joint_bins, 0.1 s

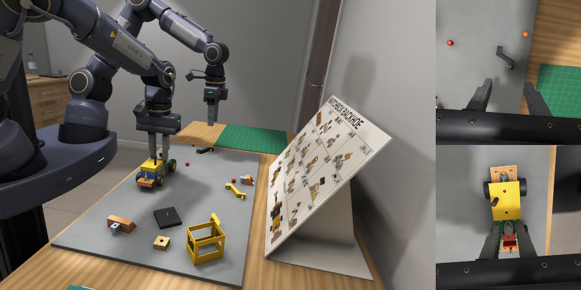R joints -10 46 34 102 -47 62 -21, 401 15 75, 0 0 -100, -100 0 0, 25. L joints -3 28 -4 90 -21 63 10, 498 251 131, 0 0 -100, 0 100 0, 51. Torso joints 462. Base. Camera 686 -622 369, -17 92 -35, 98 21 7

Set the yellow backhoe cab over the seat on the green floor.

130 124 130 126 132 133 125 57 128 128 128 128 128 128 128 118 128 128 128 128
